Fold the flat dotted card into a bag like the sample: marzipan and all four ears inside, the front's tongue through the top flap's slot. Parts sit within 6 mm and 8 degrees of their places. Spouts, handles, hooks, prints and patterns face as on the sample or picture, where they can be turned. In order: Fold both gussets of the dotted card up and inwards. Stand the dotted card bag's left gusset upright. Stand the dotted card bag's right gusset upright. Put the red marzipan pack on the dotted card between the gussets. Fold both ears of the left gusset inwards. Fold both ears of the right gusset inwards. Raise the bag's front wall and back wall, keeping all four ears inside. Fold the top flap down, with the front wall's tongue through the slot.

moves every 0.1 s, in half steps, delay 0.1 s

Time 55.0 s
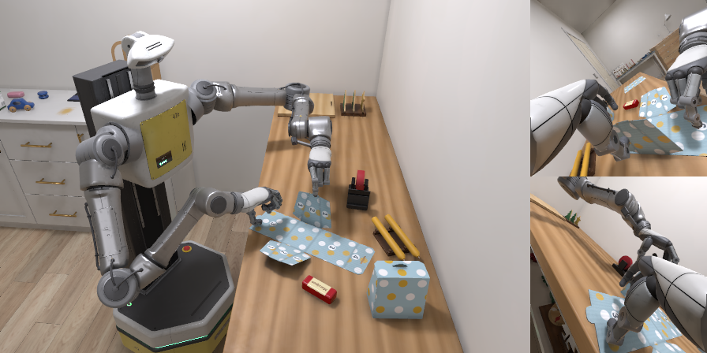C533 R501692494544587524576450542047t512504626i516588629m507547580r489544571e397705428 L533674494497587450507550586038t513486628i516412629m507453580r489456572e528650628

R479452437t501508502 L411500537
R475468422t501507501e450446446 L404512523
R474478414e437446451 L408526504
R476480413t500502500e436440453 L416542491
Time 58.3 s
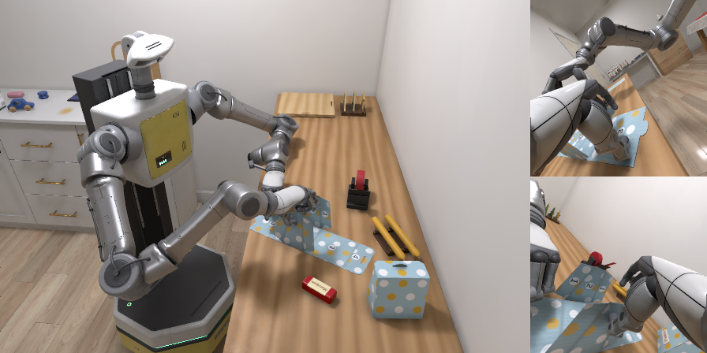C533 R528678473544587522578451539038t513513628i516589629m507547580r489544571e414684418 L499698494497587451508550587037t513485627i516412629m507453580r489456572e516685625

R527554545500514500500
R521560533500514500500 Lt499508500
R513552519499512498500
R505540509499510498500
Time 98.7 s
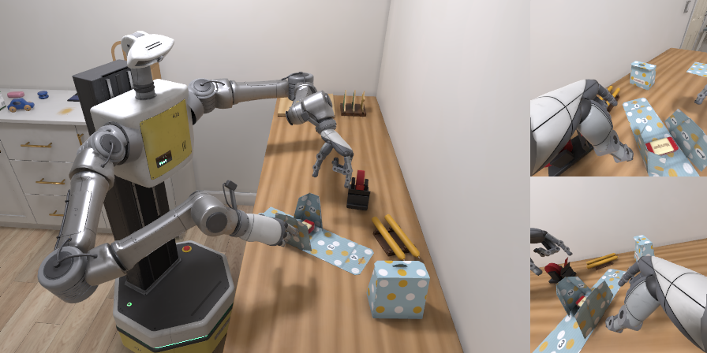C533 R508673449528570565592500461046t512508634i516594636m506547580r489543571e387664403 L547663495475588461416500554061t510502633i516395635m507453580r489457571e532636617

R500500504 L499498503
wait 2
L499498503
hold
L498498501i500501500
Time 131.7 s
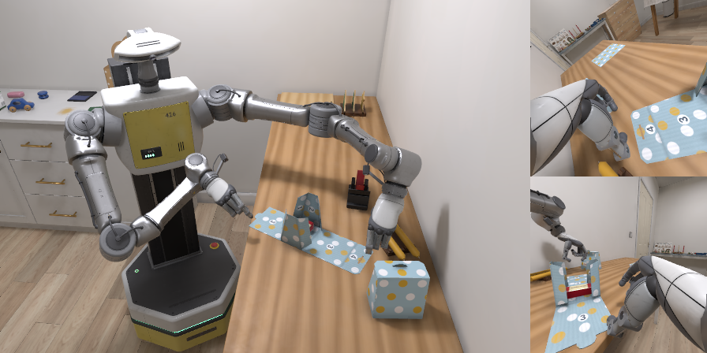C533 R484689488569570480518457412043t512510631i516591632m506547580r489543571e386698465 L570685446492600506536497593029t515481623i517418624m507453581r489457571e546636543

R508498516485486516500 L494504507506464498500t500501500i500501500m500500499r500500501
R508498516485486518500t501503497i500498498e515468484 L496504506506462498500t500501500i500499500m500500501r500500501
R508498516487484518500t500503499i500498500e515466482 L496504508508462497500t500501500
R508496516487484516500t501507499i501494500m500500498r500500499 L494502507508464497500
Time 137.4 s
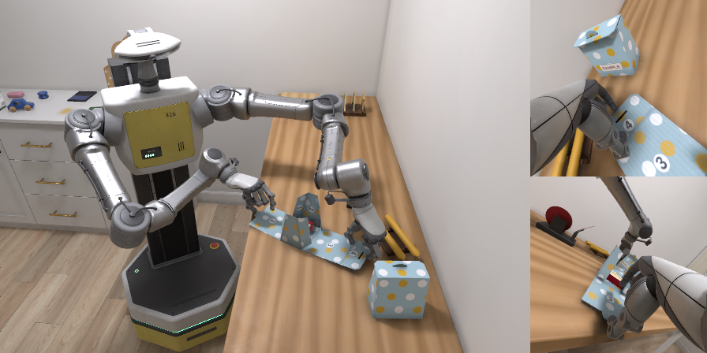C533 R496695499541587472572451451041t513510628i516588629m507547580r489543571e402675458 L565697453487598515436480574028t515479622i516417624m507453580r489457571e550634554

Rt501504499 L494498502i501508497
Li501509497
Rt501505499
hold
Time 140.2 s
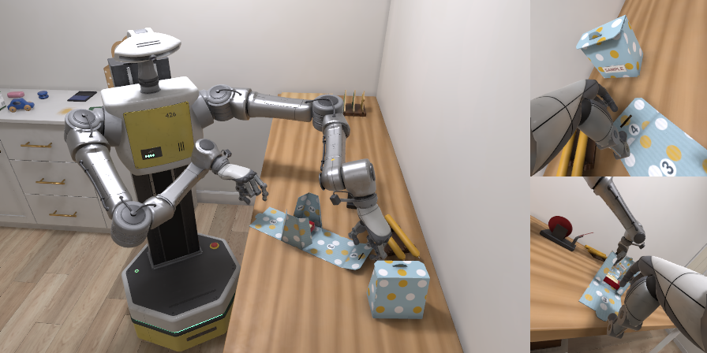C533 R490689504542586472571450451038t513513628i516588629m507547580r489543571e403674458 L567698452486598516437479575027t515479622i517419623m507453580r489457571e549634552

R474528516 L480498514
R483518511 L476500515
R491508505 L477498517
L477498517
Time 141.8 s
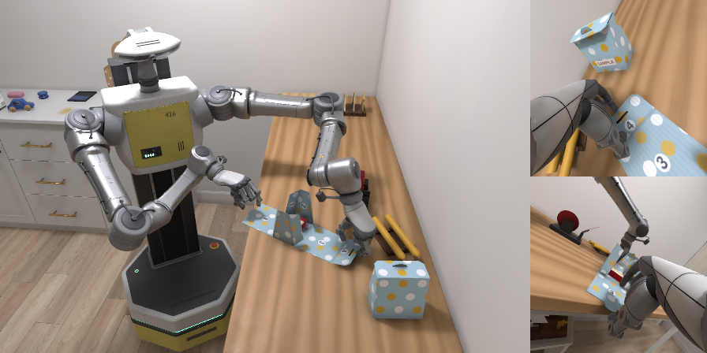C533 R485698507541587472571450451038t513513628i516588629m507547580r489543571e400681460 L559698458487598516437480575027t515479622i517419623m507453580r489457571e551634559

R502520499e497502497
R503516497 Le499494496
R506510493 L498498501
R508504493 L503500497
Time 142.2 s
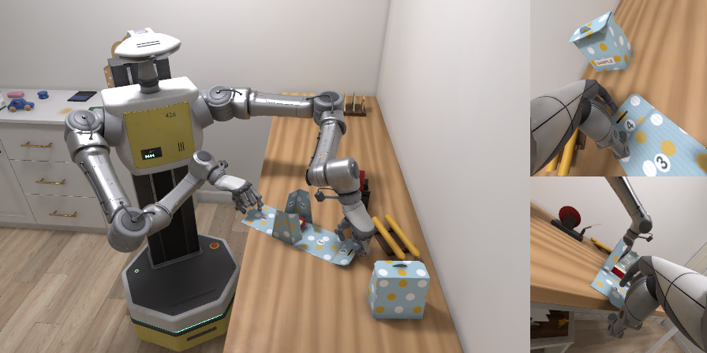C533 R486702506541587472571450451038t513513628i516588629m507547580r489543571e400681460 L559699458487598516437480575027t515479622i517419623m507453580r489457571e551633559

R511500494 L509504495
R509500495 L505510496
R505498496 L500514500
L492510503
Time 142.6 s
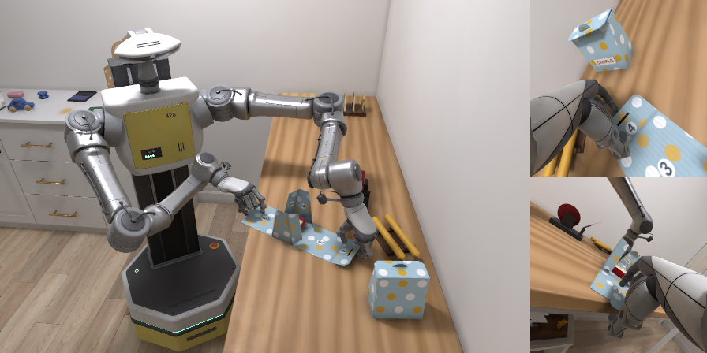C533 R489703505541587472571450451038t513513628i516588629m507547580r489543571e400681460 L560701457487598516437479575027t515479622i517419623m507453580r489457571e551634558

L488502507
R500498496 L483498511
R504498492 L481498513
R504498494 L483498511
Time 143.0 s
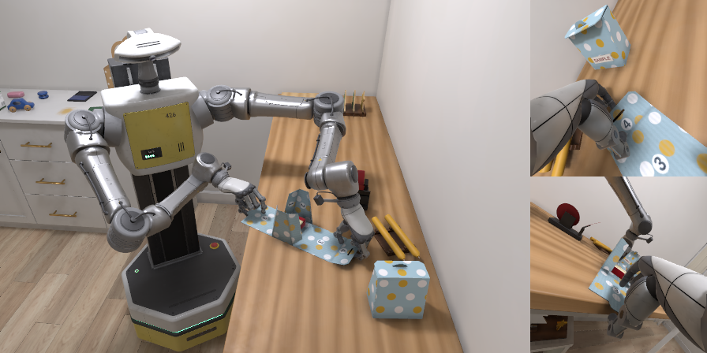C533 R489703504541587472571450451038t513513628i516588629m507547580r489543571e400681460 L558702459487598516437480575027t515479622i517419623m507453580r489457571e551635559

R501496497 L488498509
L493498505
R498498501
L496496501
hold
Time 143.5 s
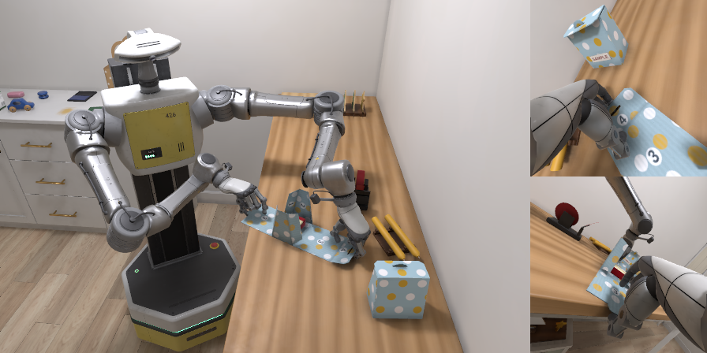C533 R490702503541587472571450451038t513513628i516588629m507547580r489543571e399680459 L556702460487598516437479575027t515479622i517419623m507453580r489457571e552634560

hold
R500494500
R502490499 L497496499
R502486499e503486497 L497490499
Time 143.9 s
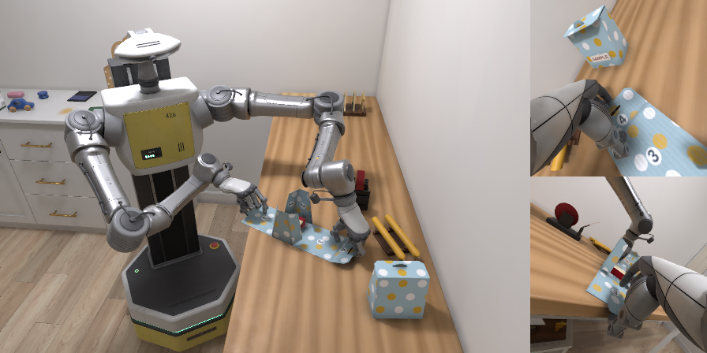C533 R490702503541587472571450451038t513513628i516588629m507547580r489543571e400680459 L556702460487598516437479575027t515479622i517419623m507453580r489457571e552634561

R500484500 L496484501
R499480498 L495476504
R499474498 L493468505
R503468497 L489458506
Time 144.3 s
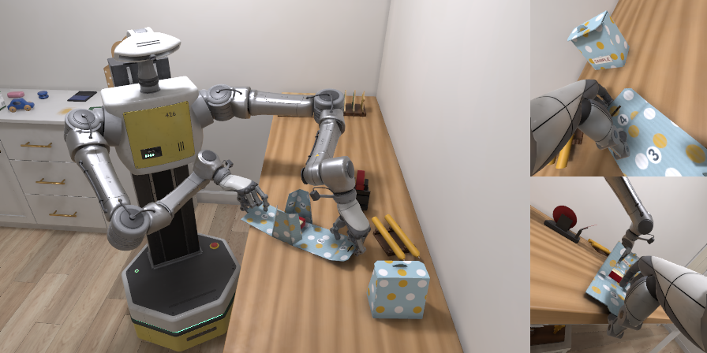C533 R491697503541587472571450451038t513513628i516588629m507547580r489543571e401677459 L555697460487598516437479575027t515479622i517419623m507453580r489457571e552632561

R505466496 L486452507
R507462495e511476494 L485450510
R507462495 L481448511
R508464493 L481452511
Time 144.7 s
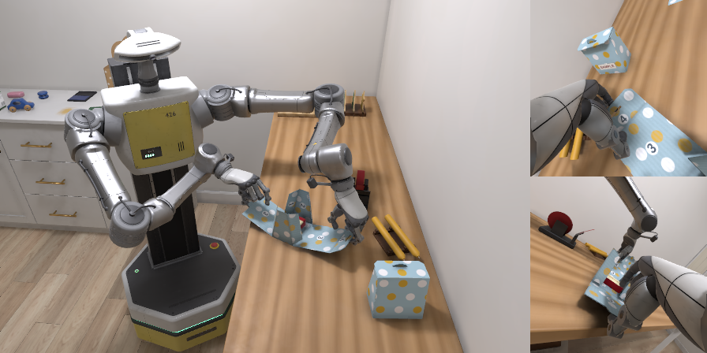C533 R493690501541587472571450451038t513513628i516588629m507547580r489543571e403673458 L552687462487598515437480575027t515479622i517419623m507453580r489457571e552627563

R507470495 L481462513
R503482497 L488476509
hold
Rt500501499
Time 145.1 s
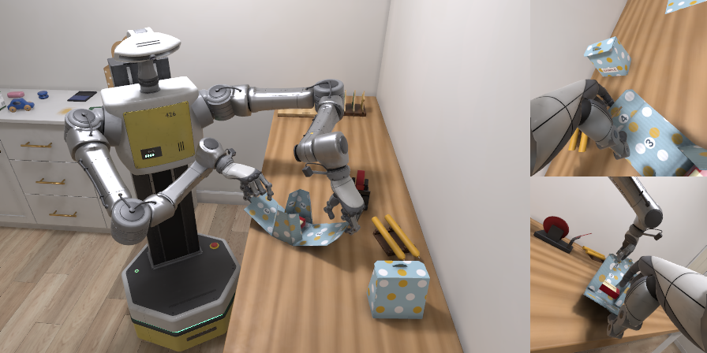C533 R494686501541587472571450451039t513513628i516588629m507547580r489543571e404671458 L550682464487598515437480575027t515479622i517419623m507453580r489457571e552625565

hold
R498496501 L496496501
R502490499t500499500 L491486505
R507480495 L485476510
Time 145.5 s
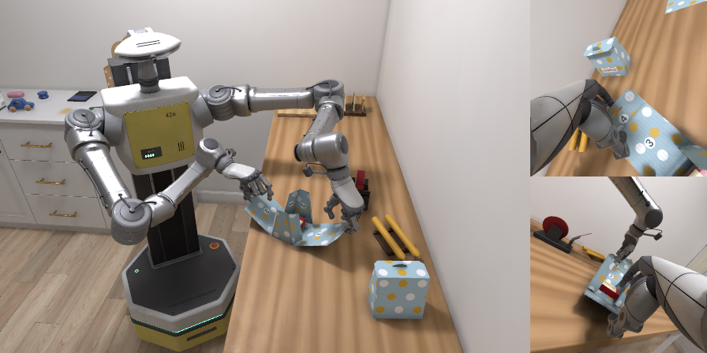C533 R495686500541587472571450451038t513513627i516588629m507547580r489543571e404671457 L550681464487598516437479575027t515479622i517419623m507453580r489457571e552625565

R512472491 L476466515
R515470488t500501500e506476493 L471460519
R517470487e506474493 L470462522
R517474487 L469468520
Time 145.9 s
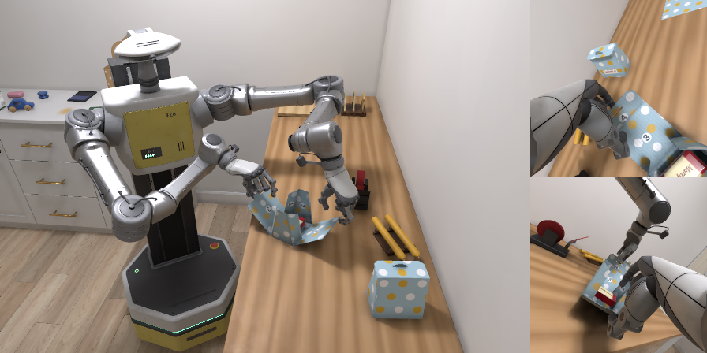C533 R498681498541587472571450451039t513512627i516588629m507547580r489543571e405668457 L545675467487598515437480575027t515479622i517419623m507453580r489457571e552622567

R514480491 L473474519
R508486493 L478480515
R505490496 L485488510
R501494497t500501500 L491492503i500501500
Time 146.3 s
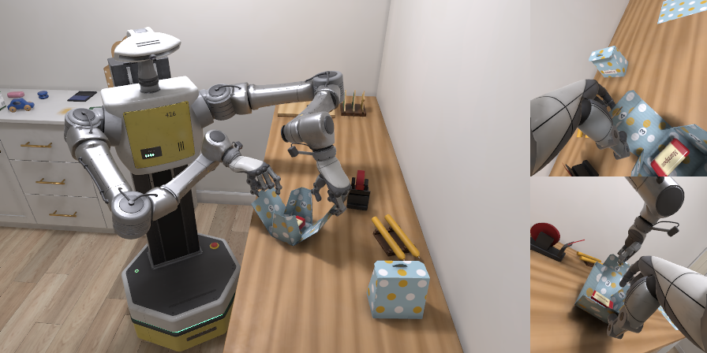C533 R501677496541587472571450451039t513513627i516588629m507547580r489543571e406665456 L540670471487598515437480575027t515479622i517419623m507453580r489457571e552619570

L494496502
L498498501
R491502505t500502500 L505504496
R486508509 L514512491
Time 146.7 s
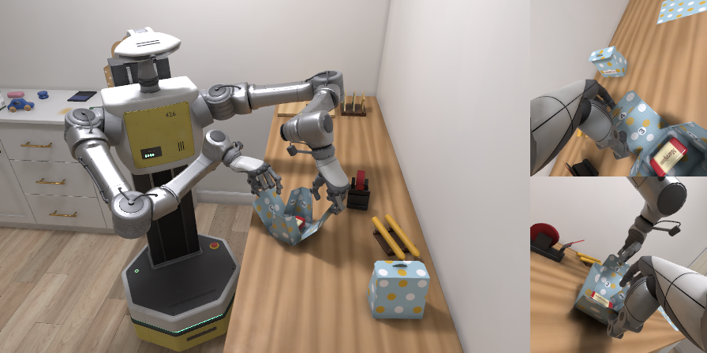C533 R501677496541587472571450451038t513513627i516588629m507547580r489543571e406665456 L541670470487598516437479575027t515479622i517419624m507453580r489457571e552619569

R481516511 L522522483
R478524515 L528528479
R476530515t500499500 L532534477
R477532517e492518501 L530540478
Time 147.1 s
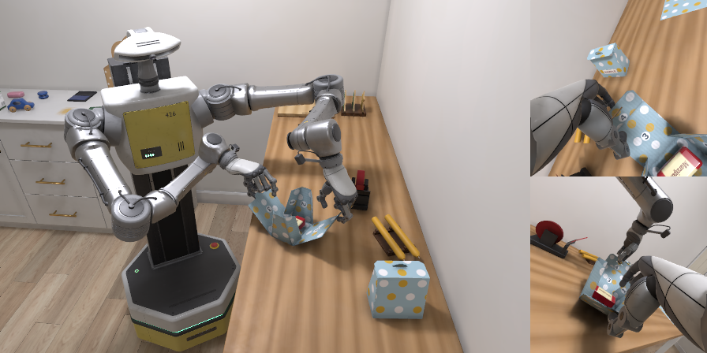C533 R497681498541587472571450451037t513514627i516588629m507547580r489543571e405668457 L546676466486598516437479575027t515479622i517419624m507453580r489457571e552622567

R478534515 L527542481e499520481
R481532513 L524542485e499518485
R483528511 L519540487
R486526509 L515536490
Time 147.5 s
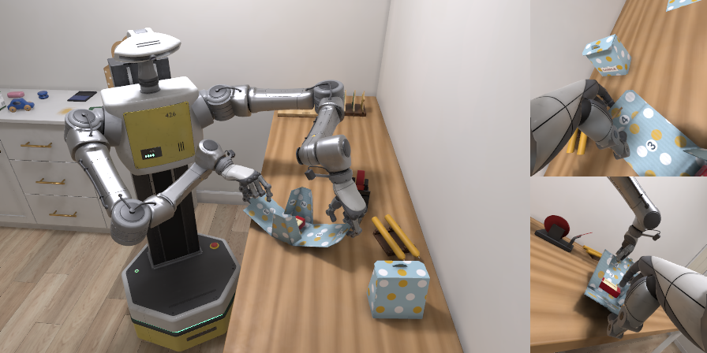C533 R493689501541587472571450451038t513513627i516588629m507547580r489543571e403672457 L552685462486598516437479575027t515479622i517420624m507453580r489457571e552626564

R488522507 L510524492
R489518506 L506516493
R493508505 L501508497
hold
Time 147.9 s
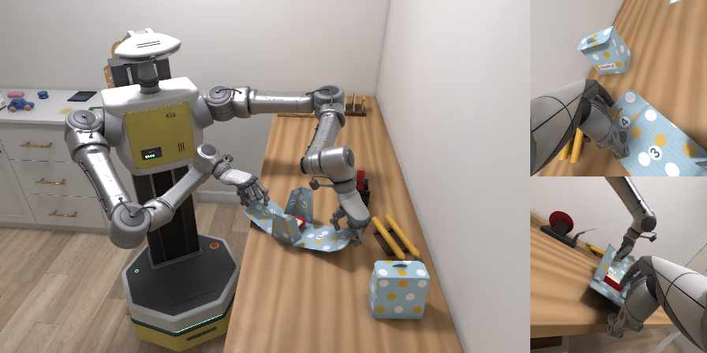C533 R491693502541587472571450451038t513513627i516588629m507547580r489543571e402676458 L555691460487598516437479575027t515479622i517420624m507453580r489457571e552629562

hold
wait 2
Rt499498502i500504503
Rt498492505i500512506
Rt497484506i500518505
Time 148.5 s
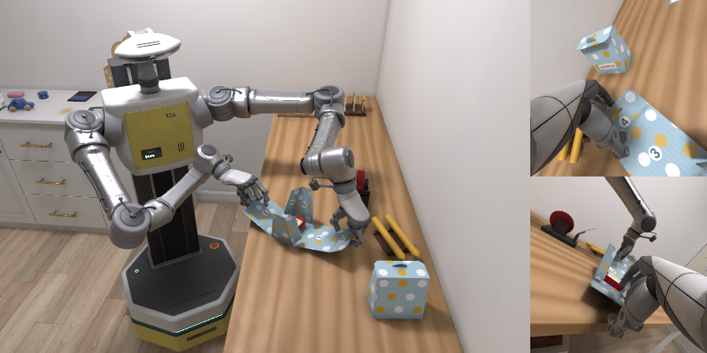C533 R491693503541587472571450451042t513511629i516591631m507547580r489543571e402676458 L555691460487598516437479575027t515479622i517420624m507453580r489457571e552629562

Rt497482504i501515503
Rt498486501i501507501
Ri501503500
Ri500503499
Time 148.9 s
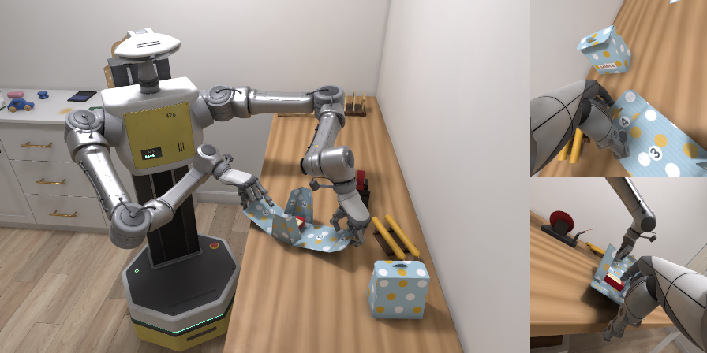C533 R491693503541587472571450451070t509492634i516609635m507547580r489543571e402676458 L555691461487598516437479575027t515479622i517420624m507453580r489457571e552629562

hold
L498496501
R496486501 L501494497
R496468501e505480496 L507488495
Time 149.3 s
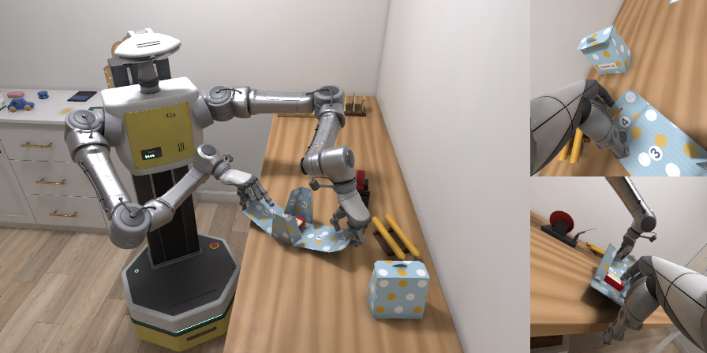C533 R491693503541587472571450451072t509490633i516610635m507547580r489543571e402676458 L555691460487598516437479575027t515479622i517420624m507453580r489457571e552629562

R498444501501500504500e513468495 L514480491500498500500
R500428500505500507500t501503501i500499500e519462495 L517474489500500500500
R507432495509500512500e522460496 L514472491498510501500
R513442489513502517500t501504501e521446492 L506472493494522500500
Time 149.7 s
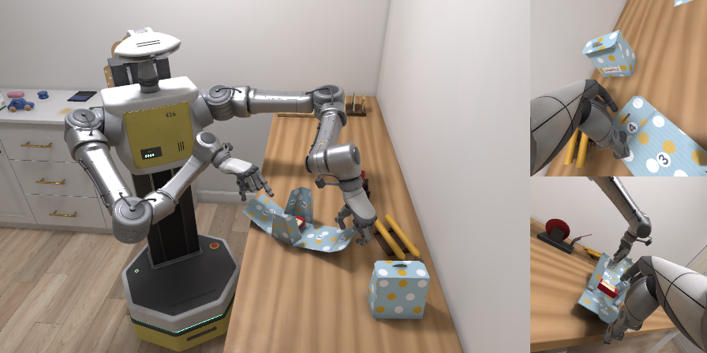C533 R492680502536590475574456449068t509492633i517606636m507547580r489543571e406668457 L559686458486598516439479576027t515479622i517420624m507453580r489457571e551628560

R513452489513502519500i500503499e516432486 L502482495494530500500
R513458489513500519500t500506501i500499500m500500499r500500499e514426486 L502492495494534502500t500502500i500498500
R517464487513500519500t500501500i500504499m500500501r500500501e510424486 L502496493492536503500i500497500
R517466487513500517500t501503500i500502499m500500501r500500501e509424490 L502496493492536501500
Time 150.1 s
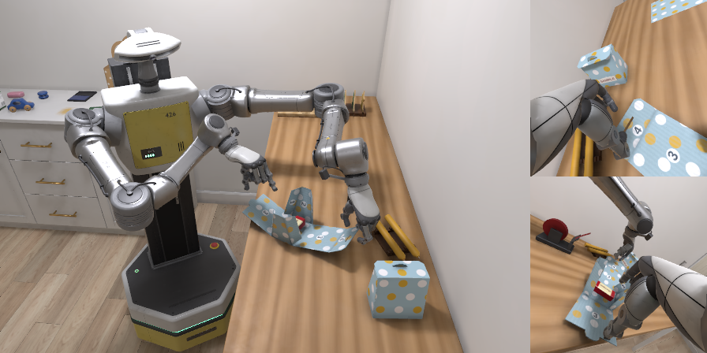C533 R495672500524596483578470445062t510497634i517602637m507547580r489543571e409657456 L560684457489598515457482588028t515480622i517418624m507453580r489457571e551627561

R517470487512500515500e509430495 L500498496492536501500
R519474487510502515500t501503499i500498499e508434497 L500498496492536503500
R522476485509500514500t501503500i500497500m500500499e508434499 L502496493492536503500
R526480484508500510500t501504500i500496500e504440499 L502496493492538503500
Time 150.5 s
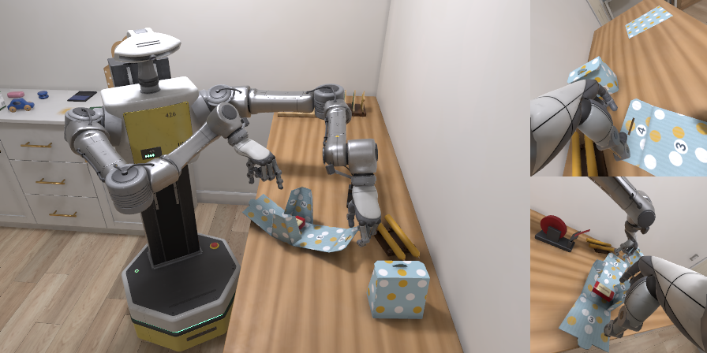C533 R499666497511599492581487443059t510500634i517603636m507547581r489543572e411637454 L561684455491599511486487598030t514481622i517417624m507453580r489457571e552629562

R529484481507500506500t501505500i500496500e506460504 L502498495492538503500e497506491
R532486482504500505500i500496500 L502496495492536501500
R534494483503500503500t501505500i500496500r500500499 L500498496492536503500
R537498480t501505500i500496500 L500498496494536502500
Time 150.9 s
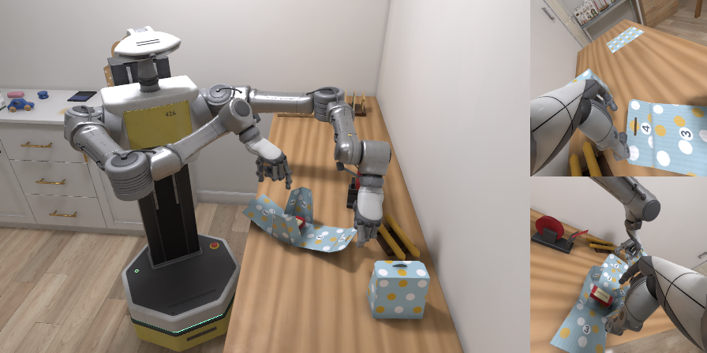C533 R506664494506600495581493442052t511505634i517599636m507547580r489543572e412631455 L562684453492599508511493599030t514481622i517417624m507453580r489457571e551629560

R541498478i500496500 L502496493494536502500
R539500479t501504500i500495500 L502496493492536501500
R539506479t501504500 L502496495492536501500
R540518481t501504500i500496499 L500498496494536502500
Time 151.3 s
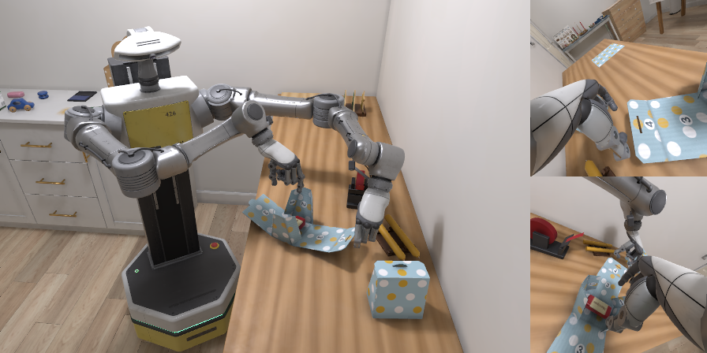C533 R515665489505600496581494442043t512511634i517593636m507547580r489543571e416631458 L563684452492600505537498593030t514481622i517417624m507453580r489457571e550633555

R530546484i499496499 L500498496496528501500
R522572490t500501500i500499500 L499496496496518501500
R509568495t500506500i500495500m500500499r500500499 L497496499498508501500
R500548500t500499500i500498500m500500501r500500501e501528502
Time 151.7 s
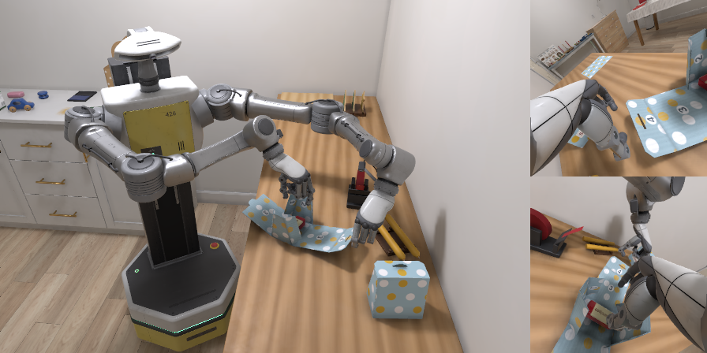C533 R522676486505600496581493442038t513514634i516589635m507547580r489543571e419637461 L563684450492600503553502585030t514481622i517417624m507453580r489457571e548636549

R496524501t500499500i500498500m500500501r500500501
Ri500501500
R496498501500500500500
hold
R498500501
R498512501
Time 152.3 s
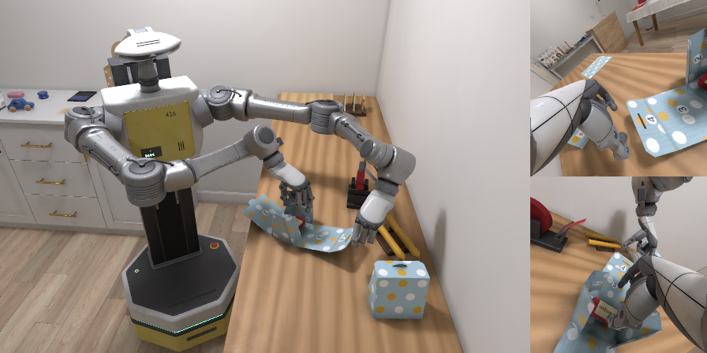C533 R522681486506600496581493442037t513514634i516587635m507547581r489543572e418640461 L563684451492600503553502585030t514481622i517417624m507453580r489457571e548636548

R496528501
R496546501
R496558501
R496556501
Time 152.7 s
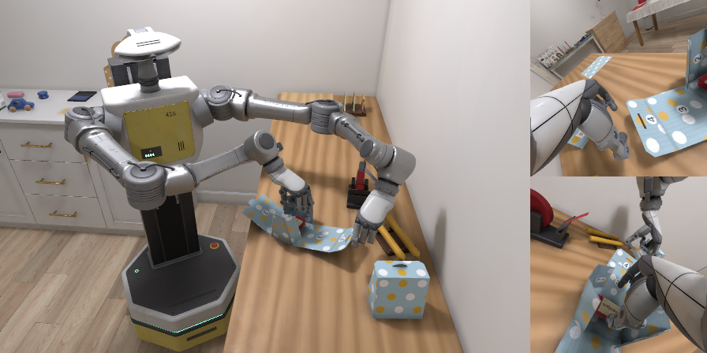C533 R522688486506600496581493442037t513514634i516587635m507547581r489543572e418646461 L563684450492600503553502585030t514481622i517417624m507453580r489457571e548636548

R497542503
R497528503e499516503
R496518501e501508502
hold
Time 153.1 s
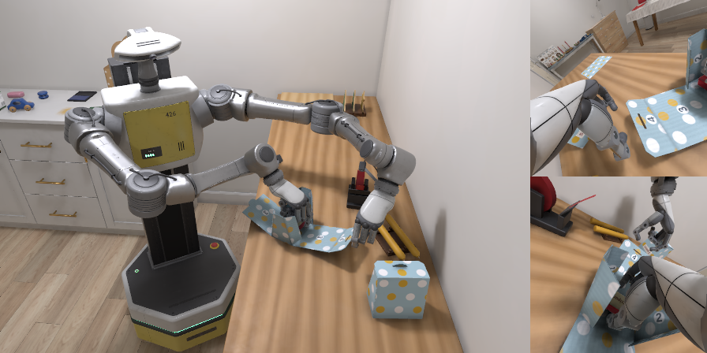C533 R522697486506600496581493442037t513514634i516587635m507547581r489543572e418650461 L563684450492600503553502585030t514481622i517417624m507453580r489457571e548636548

hold
R498498501
Rt501503500i500496500
Rt501506500i500493500
Rt502509500i500490500
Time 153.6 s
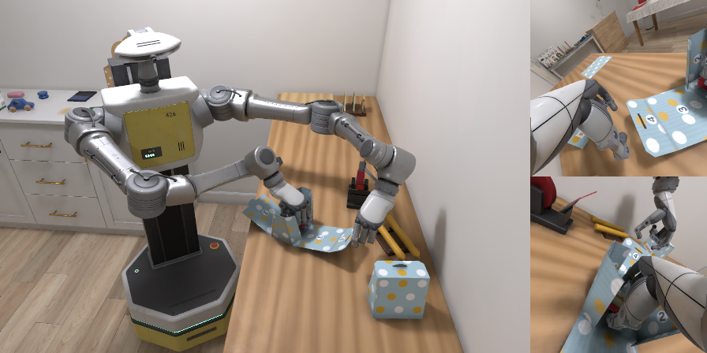C533 R522698486506600496581493442035t513515634i516585635m507547581r489543572e418651461 L563684450492600503553502585030t514481622i517417624m507453580r489457571e548636548

Rt502509500i500490500
Rt501508500i500489500
Rt501508500i500496500
Rt499498500i500499500
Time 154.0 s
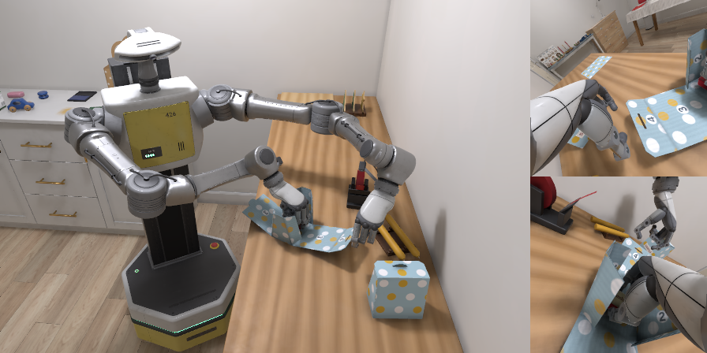C533 R522698486506600496581493442020t514525634i516574636m507547581r489543572e418651461 L563684450492600503553502585030t514481622i517417624m507453580r489457571e548636548

Rt500502499i501495499m500500498r500500498
Rt500505499i501492498m500500496r500500497
Rt500506499r500500497
Rt500508499i500492499m500500497r500500497
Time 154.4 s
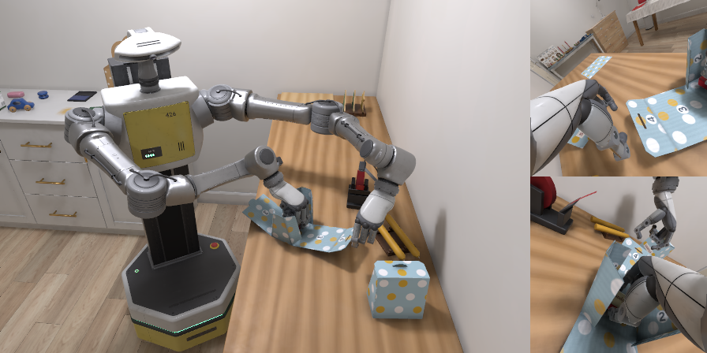C533 R522698486506600496581493442019t514525634i517573635m507547578r489544569e418651461 L563684450492600503553502585030t514481622i517417624m507453580r489457571e548636548

Rt500508499m500500497r500500497
Rt501508498i501492498m500500497r500500497
Rt500508499m500500497r500501497
Rt500508498m500500497r500501497
hold
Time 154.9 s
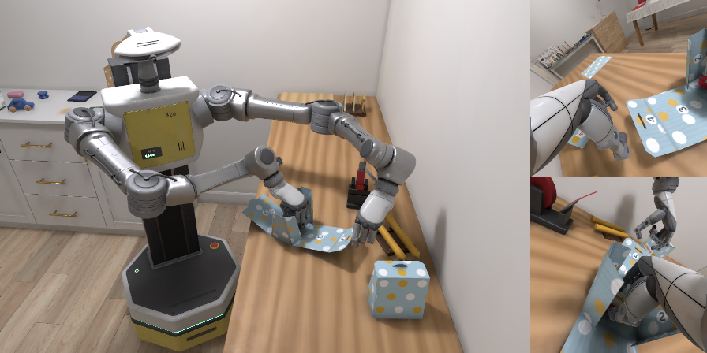C533 R522698486506600496581493442018t514525634i517572635m507547573r489544565e418651461 L563684450492600503553502585030t514481622i517417624m507453580r489457571e548636548

Rt500508499m500500497r500501497
hold
Rt500508499m500501497r500501498
hold
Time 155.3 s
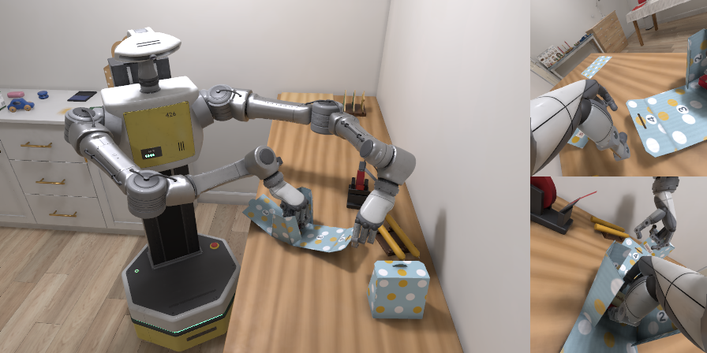C533 R522698486506600496581493442018t514525634i517572635m507547570r489545561e418651461 L563684450492600503553502585030t514481622i517417624m507453580r489457571e548636548

hold
hold
R496496501
hold
R493494505500498500500
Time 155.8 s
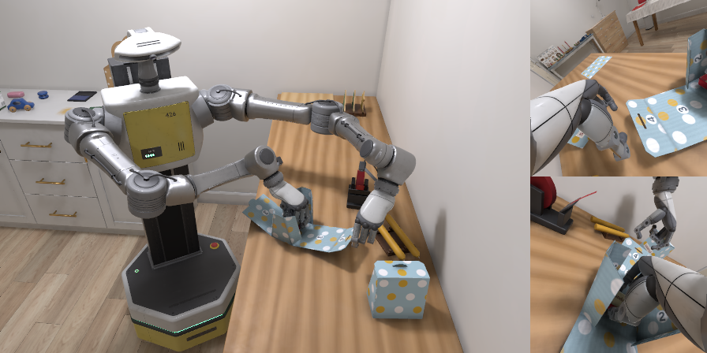C533 R522698486506600496581493442019t514525634i517572635m507548568r489546561e418651461 L563684450492600503553502585030t514481622i517417624m507453580r489457571e548636548

R489494506500496500500
R491498505
R496502501
hold
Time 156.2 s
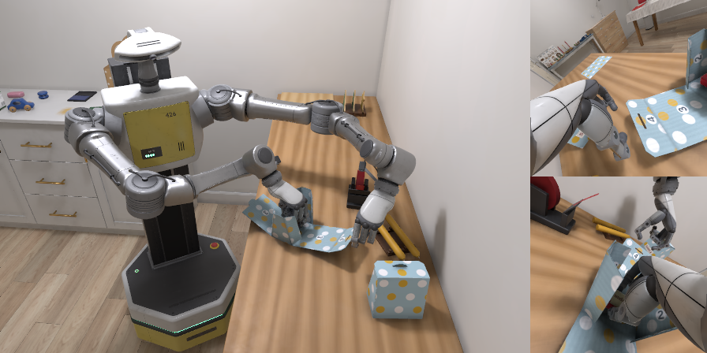C533 R520698487506600496582493444019t514525634i517572635m507548568r489546561e417651461 L563684450492600503553502585030t514481622i517417624m507453580r489457571e548636548

R498498501
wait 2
Rt500504499i500496499
Rt500499500i500499500
Ri500501500
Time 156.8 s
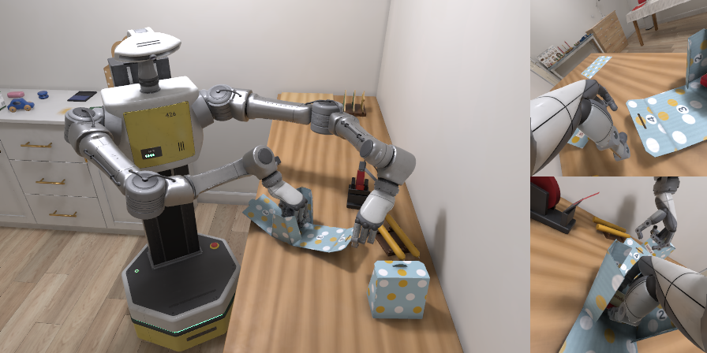C533 R521698486506600496582493443020t514525634i516572635m507548568r489546561e417651461 L563684450492600503553502585030t514481622i517417624m507453580r489457571e548636548

hold
Rt500499500i500501500
Ri500501500
Rt499495500i500505500m500500501r500500501
Rt499493500i500509500m500499506r500498505
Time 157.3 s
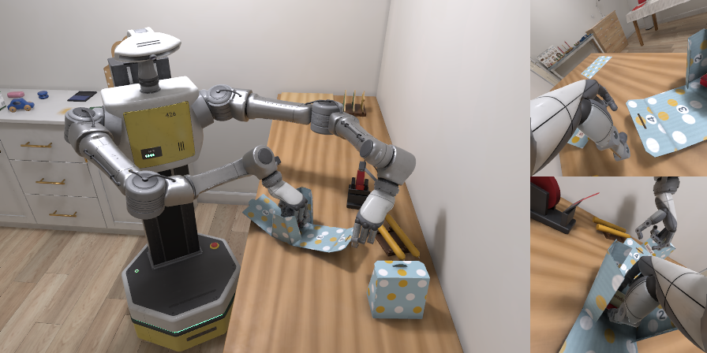C533 R521698486506600496582493443023t514523634i516575635m507548568r489546561e417651461 L563684450492600503553502585030t514481622i517417624m507453580r489457571e548636548

Ri500510500r500499506
Rm500500507r500499506
Rm500500506r500499505
Rm500500505r500499504
